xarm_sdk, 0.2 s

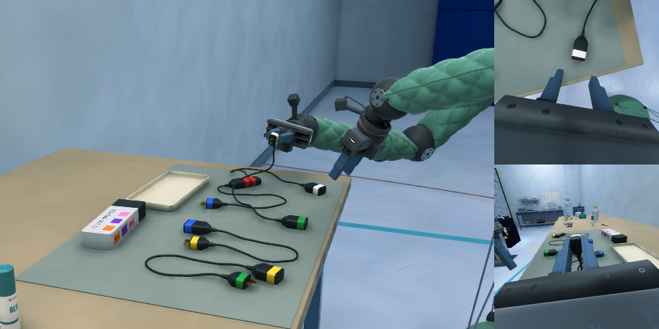R 734 500 127, 5 99 13, 98 -7 17, 17. L 570 522 71, 47 -19 -86, -39 -92 -1, 45. Camera 370 1745 458, 31 -90 -29, -94 -34 2
right.set_servo_cartesian([733.5, 500.3, 127.3, 53.7, -77.6, -147.0])
right.set_gripper_position(131)
left.set_servo_cartesian([569.8, 522.4, 70.6, -179.5, -30.4, -23.1])
left.set_gripper_position(347)

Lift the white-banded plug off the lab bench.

right.set_servo_cartesian([736.3, 495.9, 125.8, -32.4, -80.9, -61.9])
right.set_gripper_position(0)
left.set_servo_cartesian([569.8, 522.3, 70.5, -179.5, -30.3, -23.0])
